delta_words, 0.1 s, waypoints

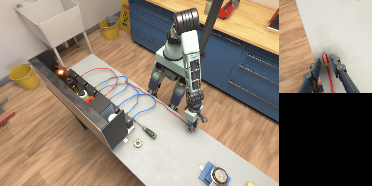R 315 952 400, 18 97 -18, -71 0 -70, 32. Base. Camera 976, -2 82 57, 100 2 0

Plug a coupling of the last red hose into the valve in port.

R right 0 close 32 B501500501
